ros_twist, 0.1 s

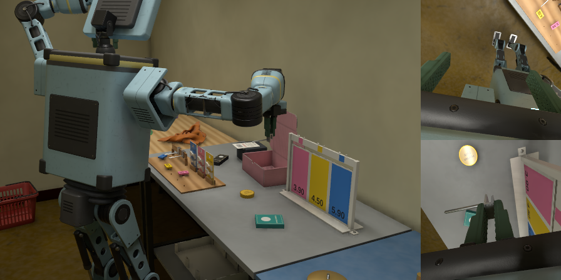R 323 -526 266, -1 -1 -100, 85 -52 0, 12. L 270 247 557, 0 0 -100, 0 -100 0, 110. Base. Camera -1227 -1265 747, 80 52 -28, 54 -84 0

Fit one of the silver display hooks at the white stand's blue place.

right_twist: {linear: {x: -0.058, y: -0.220, z: 0.027}, angular: {x: 0.00, y: 0.00, z: 0.00}}
right_gripper: {position: 0.000}
left_twist: {linear: {x: 0.000, y: 0.000, z: 0.000}, angular: {x: 0.00, y: 0.00, z: 0.00}}
left_gripper: {position: 0.110}
cmd_vel: {linear: {x: 0.000, y: 0.000}, angular: {z: 0.00}}
